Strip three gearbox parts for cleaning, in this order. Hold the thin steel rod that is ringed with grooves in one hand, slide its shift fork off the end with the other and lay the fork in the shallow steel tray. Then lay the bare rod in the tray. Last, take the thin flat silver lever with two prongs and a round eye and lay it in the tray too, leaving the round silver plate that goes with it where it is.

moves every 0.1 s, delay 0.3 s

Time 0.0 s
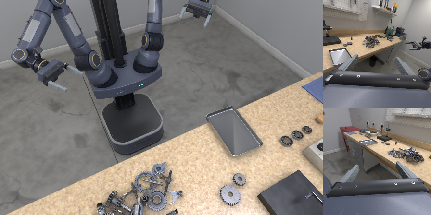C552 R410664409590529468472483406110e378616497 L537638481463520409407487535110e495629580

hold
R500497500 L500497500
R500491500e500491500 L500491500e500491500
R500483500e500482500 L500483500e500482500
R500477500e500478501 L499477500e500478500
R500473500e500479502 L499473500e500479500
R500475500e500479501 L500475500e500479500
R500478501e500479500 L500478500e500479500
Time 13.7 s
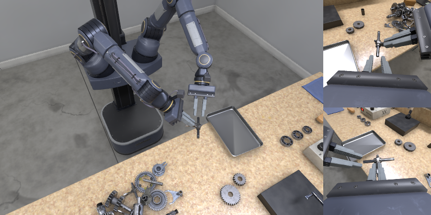C552 R534687372574564481484490402004e435621433 L541690383491565424401500512022e519609489

hold
hold
L500499501500500499478
hold
L499499501
hold
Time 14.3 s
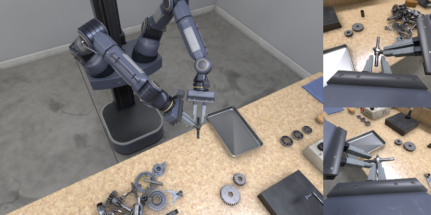C552 R534687372574564481484490402004e436621433 L540690376491565424401500511022e516612483

hold
hold
hold
hold
R498498492
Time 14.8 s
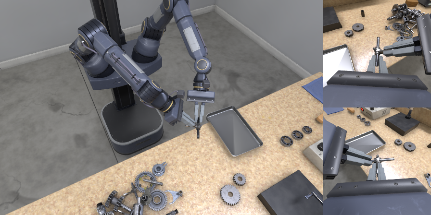C552 R534687372574564481484490402004e436621433 L540690376492565424401500511009e516612483

R497498482
R496499477
R496499476
R496498475
R496499475
R497499477
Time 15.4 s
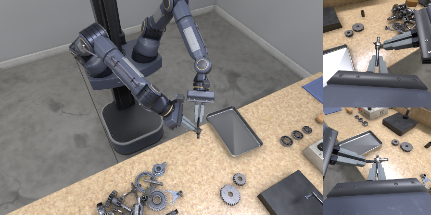C552 R533687367574564481484490402004e436625430 L540690376492565424401500511008e516612483

R497499480
R498498488
hold
hold
R499499502
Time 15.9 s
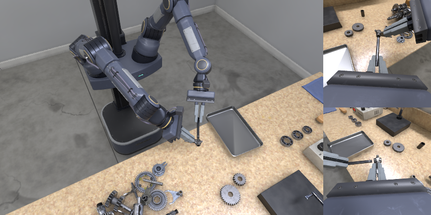C552 R532687353574564481484490402004e439635423 L540690376492565425401500511008e516612483

R500499502 L501499502500499500500
R501499504499503498500 L508499510500495500500
R503499508498507497500 L516500519500491501500
R504497512497511496500 L526500530501487501500
R505497514496514494500 L534501537502484500500
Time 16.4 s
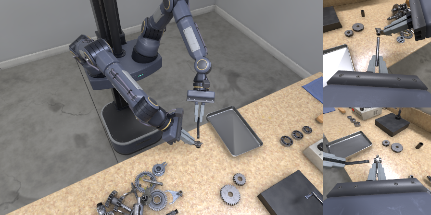C552 R532687351574564481484490402004e439636423 L540690376492565425401500510008e516612483

R505497515495516493500 L536501541501482500500
R505498515496515494500 L536502541501481500500
R505498515496515494500 L537502542502481500500
R504498515495516493500 L536502542502482501500
R505497516495516493500 L536502542502482501500
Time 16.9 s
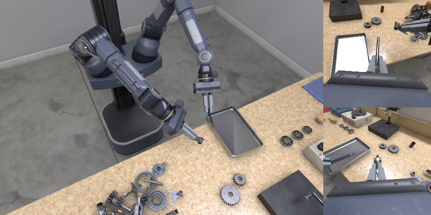C552 R534686357574556462462487408004e438625431 L555690392511566426401499485008e517607493

R506498515496516493500 L536501542501481500500
R507499513496516493500 L535501542501481500500
R508499512495516493500e535508538 L534501541502482500500
R509499513495515494500 L527501533502486500500
R512500514497513495500 L519501525501489500500
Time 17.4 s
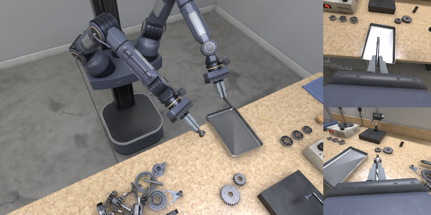C552 R537686364566545440438486422004e446620443 L573692412532569435411499455008e516602500

R517504516502506500500 L510500514
R524507519506497506500 L502499504500498499500
R530509520509492508500e493507471
R534510518510492508500e490514457
R537509517510491508500e497526459
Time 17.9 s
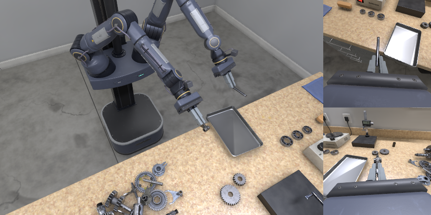C552 R545687372551536422419489442004e462626461 L588693430548570447426500433008e513602500

R539511519510490509500
R537516517509491509500 L499498501
R528523512507493506500
R516527508504495503500
R506529504
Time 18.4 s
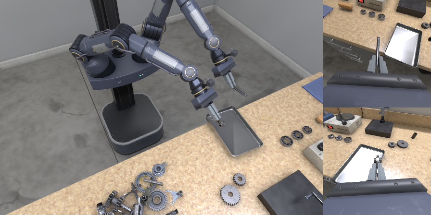C552 R564693382554557438431489429004e462637445 L588693430548570447426500432008e513602500

R500528501
R499521500500500500500
R499511501500500500516
R499505501
R498500501
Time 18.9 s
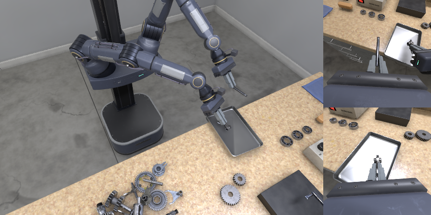C552 R573708386554565447437490423004e468655442 L588693430548570447426500433008e513602500

hold
hold
hold
hold
hold
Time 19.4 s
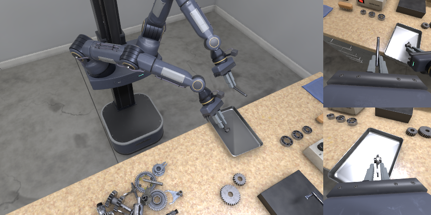C552 R573712386554565447437490423017e469657442 L588693430548570447426500433008e513602500

hold
hold
L498499500
R497499500
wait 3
R497489503
R494477504
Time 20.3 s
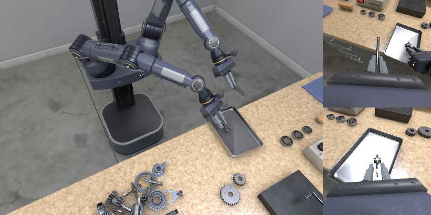C552 R573712386554565447437490423020e468656442 L588693430548570447426500433008e513602500

R490465506
R485459506
R470467503500501500500e477455499
R455482499501503500500e469450500 L498499499
R445490496501504499500 L496500489500502500500
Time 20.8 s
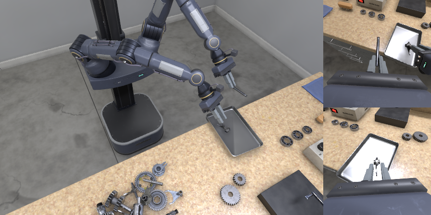C552 R570701387555565447437490423020e466649442 L588693430548570447426500433008e513602500

R444495495501504499500 L495502478500505500500
R445497495502504500500 L494504465500508500500
R445497496502504500500 L493505455500511500500
R445496495501504500500 L491507450500512500500
R446496496501503500500 L491509452499511500500
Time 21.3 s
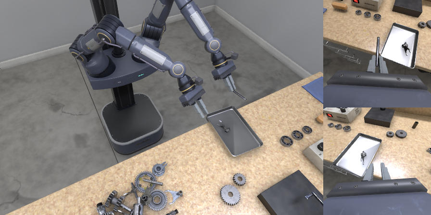C552 R545693386552565445433492427020e449623443 L587694423546570445423500436008e513603496

R445496496501503500500e472478512 L492516460499509500500
R445497496501504499500e474480514 L494524472499506499500
R445496496501504499500e473482513 L497530485499504499500
R447497496501504500500 L499529496
R445497496501504500500 L500523501500500500500
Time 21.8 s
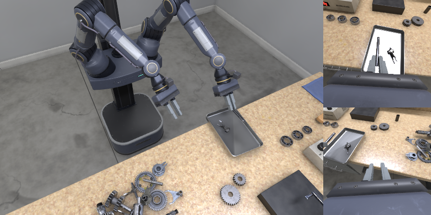C552 R519691384550566443429494430020e433608448 L584700401535570438413500451008e517613482

R444497496501504500500 L499515502500500500513
R445497496501504500500 L499506501500500500500
R445497496501504500500
R446497496501503499500 L498498500
R445497495501504499500
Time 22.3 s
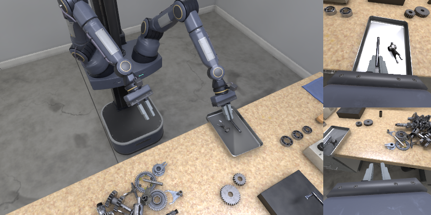C552 R486689381546566441423496436020e417599455 L583714396533570436411500454008e527621481

R446497496501504500500
R446497496501504500500
R447497496501503499500e477497514
R449497496501503500500e485497516
R459497498500503500500e492497514
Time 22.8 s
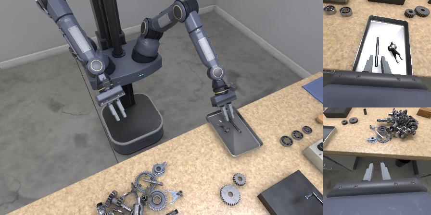C552 R457687379543567439419498442020e396596459 L583714396533570437411500454021e527621480

R469499498e495499509
R483499499500501500500e498500504
Re501500500
hold
hold
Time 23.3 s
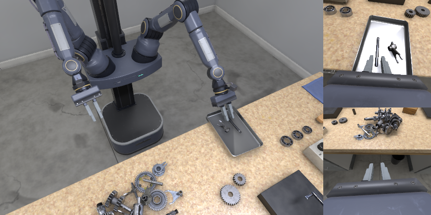C552 R435686377541567437416500445020e386595466 L583714396533570437411500454021e527621480

R499499501
hold
L500500502
hold
hold
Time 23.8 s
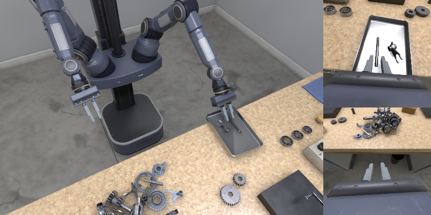C552 R434686377540567438416500446020e386595467 L583714396533570437411500454021e527621480

hold
L499489503
L497477505
L492464506
L486460503499500499516
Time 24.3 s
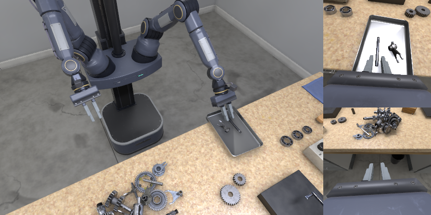C552 R434686377540567438416500446020e386595467 L583714397533570437411500454021e528621481

L474469491496498498500
L463483477492496496530
L456494469490495496500
L458497470491495496540
R500499501 L456496469491496496528
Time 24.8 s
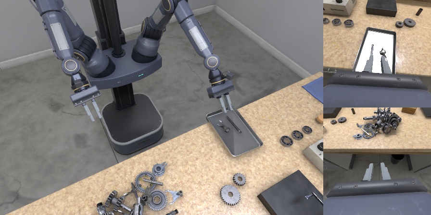C552 R434686377540567438416500446020e386594467 L577698397534568435412500453021e515612483

L455496469491496496520
L454496468493497497500
L454496469496498499500
L455497470499498500500
L454498470501499501500
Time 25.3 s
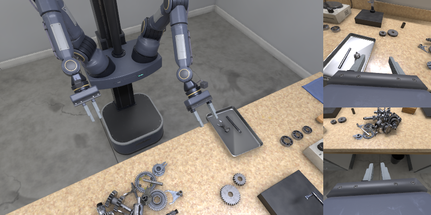C552 R434686377540567438416500446020e386595467 L550696378546552428416497445070e517614481

L456498470502499502500
L455497470502499502500
L454497470502500501500
L454497470502500501500
L456498470502499502500
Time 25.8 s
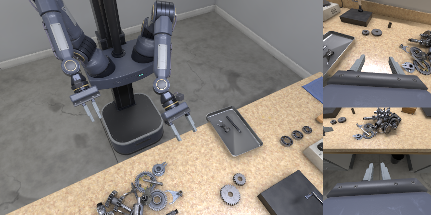C552 R434686377540567438416500446020e386595467 L528695362547552429418497443070e503620469

L458501471
L468512477501500501500
L482523484
L493527490
L500526495
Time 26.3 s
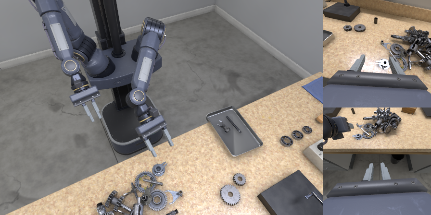C552 R434686377540567438416500446020e386595467 L504695345547556432419497442070e493634457

L502514499
hold
hold
hold
hold
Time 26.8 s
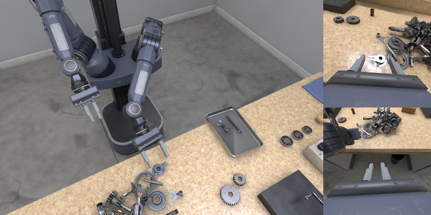C552 R434686377540567438416500446020e386595467 L499707340546557432419497442070e488647452

L502498502
hold
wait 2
L503504498500499501500
L505510495
L506512494
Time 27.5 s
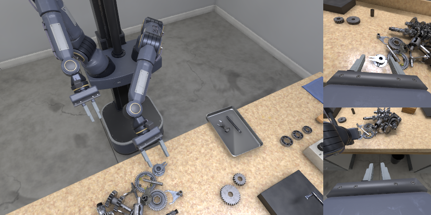C552 R434686377540567438416500446020e386595467 L499707340546557432419497442070e489646452

L505510495
L503508497
L502507498
L502504499
L502500501500500500500
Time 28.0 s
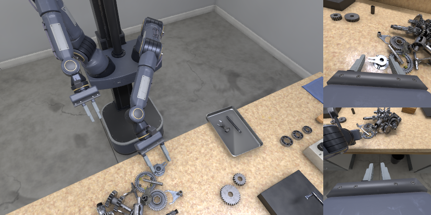C552 R434686377540567438416500446020e386595467 L502712337546558433419496441070e489652450

hold
L500499502
hold
L500499501500500500460
L500499501500500500460
L501499502500500500460
hold
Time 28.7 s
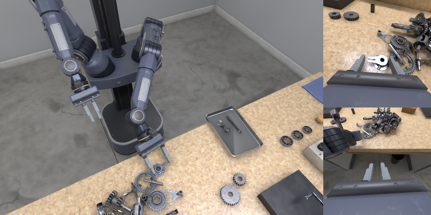C552 R434686377540567438416500446020e386595467 L502714336546558433419496441070e489655449

L501498501500500500460
L500499501500500500490
L500499502500500500490
L500499502500500500490
hold
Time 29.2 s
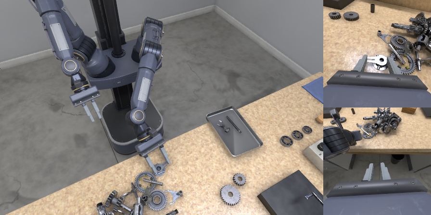C552 R434686377540567438416500446020e386595467 L502714336546558433419497441058e489655449

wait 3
L501494501
L501488501
L500481502
L501475502
L505470503
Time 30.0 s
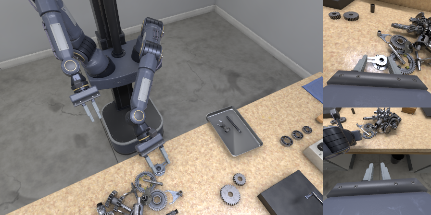C552 R434686377540567438416500446020e386595467 L502714336546558433419497441057e489655449

L511468504e505483506
L517479507
L520491508
L514498506
L505499502
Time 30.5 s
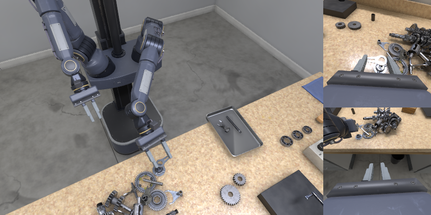C552 R434686377540567438416500446020e386595467 L503701336546558433419497441057e491648451

hold
hold
L511499505
L525499510501499501500
L539499514502498501500
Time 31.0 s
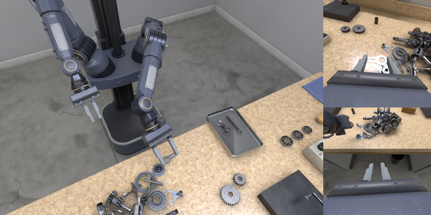C552 R434686377540567438416500446020e386595467 L510698338546558433419497441057e494644453

L547500516502498501500
L552500517502498502500
L552499517503498502500
L552499518503498501500
L551500518502498501500
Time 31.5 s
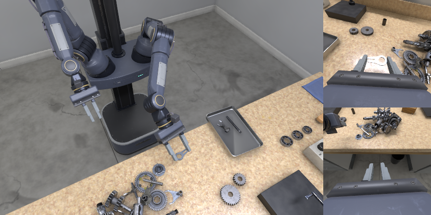C552 R434686377540567438416500446020e386595467 L525698343547560435421497439057e504640456

L552500518502498501500
L551499517503498501500
L550499517503498502500e523507508
L552499517502497502500
L553499517502498501500
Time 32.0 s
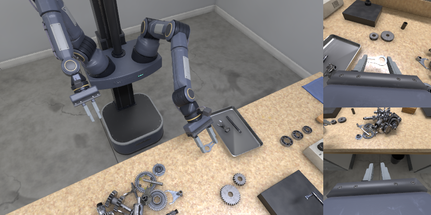C552 R434686377540567438416500446020e386595467 L550698351548564440423498437057e520638462

L550502517503498501500
L543510515502498501500
L535519513501498501500
L519527507501499500500
L506531503
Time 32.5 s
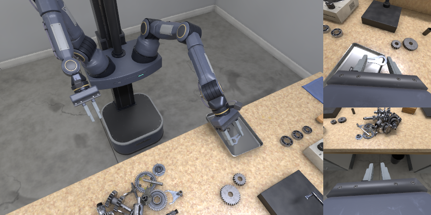C552 R434686377540567438416500446020e386595467 L581699360548569446426499433057e533644467

L499525501
L499516502500500500511
L499507502
L499502501
hold
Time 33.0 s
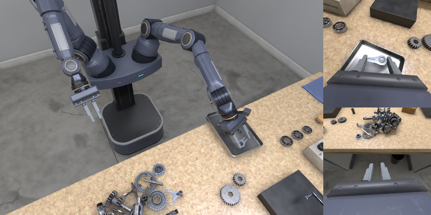C552 R434686377540567438416500446020e386595467 L591712363549570448427500432057e538653467

hold
hold
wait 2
L498491503
L497481504
L495470506
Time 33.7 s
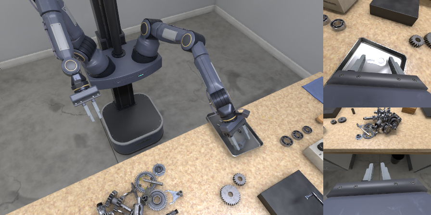C552 R434686377540567438416500446020e386595467 L591714363549570448427500432068e538654466

L493465509
L490462515
L486462522
L483466528e494457526
L483471531
